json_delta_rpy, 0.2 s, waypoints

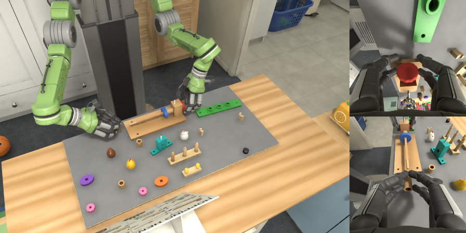R 449 -155 74, 3 78 -62, 100 -4 -1, 0, tips 18 -4 146, 18 8 146, -18 17 146, -18 -16 146. L 451 143 52, 5 -32 -95, 100 -3 7, 36, tips 18 26 147, 18 -26 146, -18 -30 147, -18 30 147. Base. Camera 1131 -249 869, -59 30 -75, 43 90 2

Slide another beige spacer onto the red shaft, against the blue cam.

{"right": {"position": {"x": 1.4, "y": 7.8, "z": 0.3}, "rotation": {"roll": 11.9, "pitch": -0.5, "yaw": 0.5}, "thumb": {"thumb_x": 0.0, "thumb_y": 3.0, "thumb_z": -1.2}, "index": {"index_x": 0.0, "index_y": -4.1, "index_z": -1.4}, "middle": {"middle_x": 0.0, "middle_y": -4.2, "middle_z": -1.4}, "ring": {"ring_x": 0.0, "ring_y": 4.3, "ring_z": -1.3}}, "left": {"position": {"x": 0.1, "y": -0.2, "z": -0.1}, "thumb": {"thumb_x": 0.0, "thumb_y": 0.2, "thumb_z": 0.0}, "index": {"index_x": 0.0, "index_y": -0.3, "index_z": 0.5}, "middle": {"middle_x": 0.0, "middle_y": 40.0, "middle_z": -17.0}, "ring": {"ring_x": 0.0, "ring_y": -40.1, "ring_z": -17.0}}}
